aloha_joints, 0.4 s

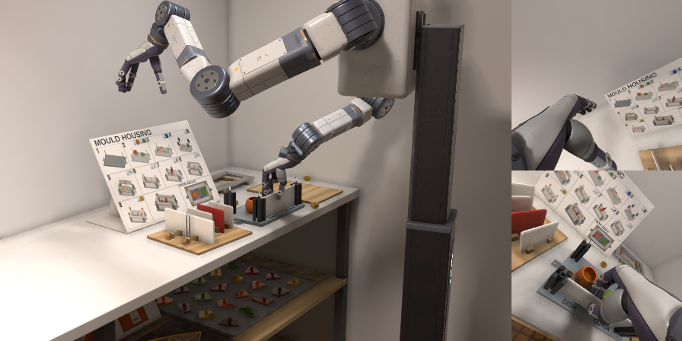R joints 11 41 -66 111 -13 -75 87, 385 -177 76, 2 -4 -100, 97 -25 3, 14, tips 15 33 124, 24 62 126, 7 62 125, -10 42 59, -22 41 54. L joints 59 16 -39 87 27 -94 34, 670 100 427, 0 0 -100, -100 5 0, 96, tips 15 12 123, 21 -106 124, 4 -106 125, -13 -107 122, -28 -104 102. Torso joints 915. Base. Camera -283 1721 666, 35 -90 -25, -93 -36 0
[1.031, 0.272, -0.686, 1.511, 0.470, -1.635, 0.600, 1.00, 0.015, 0.012, 0.123, 0.021, -0.106, 0.124, 0.004, -0.106, 0.125, -0.013, -0.107, 0.122, -0.028, -0.104, 0.102, 0.197, 0.707, -1.148, 1.931, -0.226, -1.306, 1.527, 0.15, 0.015, 0.033, 0.124, 0.024, 0.062, 0.126, 0.007, 0.062, 0.125, -0.010, 0.042, 0.059, -0.022, 0.041, 0.054, 0.915, 0.000, 0.000, 0.000]

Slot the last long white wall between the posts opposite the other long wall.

[1.031, 0.272, -0.686, 1.512, 0.470, -1.635, 0.600, 1.00, 0.015, 0.012, 0.123, 0.021, -0.106, 0.124, 0.004, -0.106, 0.125, -0.013, -0.107, 0.122, -0.028, -0.104, 0.102, 0.202, 0.722, -1.135, 1.984, -0.207, -1.344, 1.507, 0.15, 0.015, 0.032, 0.124, 0.023, 0.062, 0.126, 0.007, 0.062, 0.126, -0.010, 0.041, 0.064, -0.021, 0.039, 0.058, 0.915, 0.000, 0.000, 0.000]
